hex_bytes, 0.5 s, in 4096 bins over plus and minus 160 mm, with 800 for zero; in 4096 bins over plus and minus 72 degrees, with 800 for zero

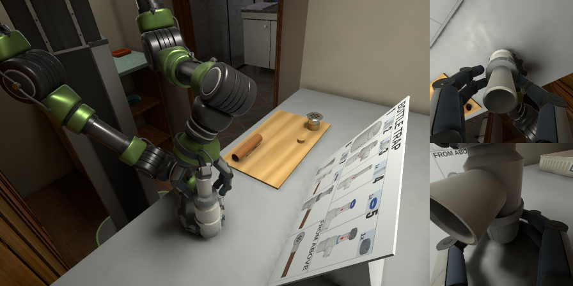R -67 517 388, 43 31 -85, -89 0 -45, 49, tips 0 -33 145, 12 33 146, -12 34 146. L -63 408 387, 1 100 -1, -98 1 -19, 48, tips 0 32 144, 12 -37 146, -12 -29 145. Base. Camera 544, -6 59 81, 100 10 0

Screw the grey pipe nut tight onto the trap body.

800800800800800800B978008008008008008008008008007F98088037FE7F87A689680083281180080A80C8007C580C800800800
